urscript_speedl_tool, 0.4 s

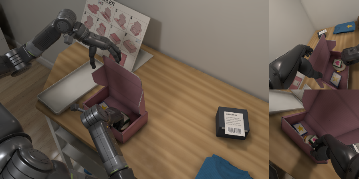R -109 987 697, 0 100 0, 48 0 87, 0, tips 18 41 124, 25 54 125, 4 50 125, -12 47 121, -27 49 109. L -123 778 852, 15 98 -16, -99 15 -5, 81, tips 15 1 125, 21 -95 125, 4 -95 125, -12 -95 122, -28 -96 107. Base. Camera 1047, -1 74 68, 100 1 0

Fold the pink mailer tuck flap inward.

speedl(in_tool([0.000, 0.000, 0.000, 0.00, 0.00, 0.00]), a=5) # right
rq_move(255) # right
set_thumb([0.000, 0.000, 0.000]) # right
set_index([0.000, 0.000, 0.000]) # right
set_middle([0.000, 0.000, 0.000]) # right
set_ring([0.000, 0.000, 0.000]) # right
set_little([0.000, 0.000, 0.000]) # right
speedl(in_tool([0.063, 0.068, 0.019, 0.00, 0.00, 0.00]), a=5) # left
rq_move(42) # left
set_thumb([0.000, 0.000, 0.000]) # left
set_index([0.000, 0.002, 0.000]) # left
set_middle([0.000, 0.000, 0.000]) # left
set_ring([0.000, 0.000, 0.000]) # left
set_little([0.000, 0.000, 0.000]) # left
set_base([0.000, 0.000, 0.000])
